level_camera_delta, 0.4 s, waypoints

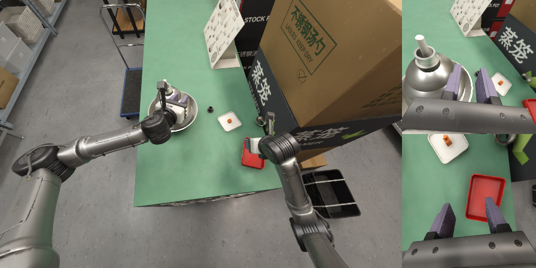R 217 563 228, -5 89 45, 100 1 9, 54. L -78 466 368, 32 32 89, 94 0 -34, 28. Base. Camera 715, 0 90 43, 100 0 0

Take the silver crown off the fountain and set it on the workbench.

R493515579498583499525 L413488488500500500532 B500500500
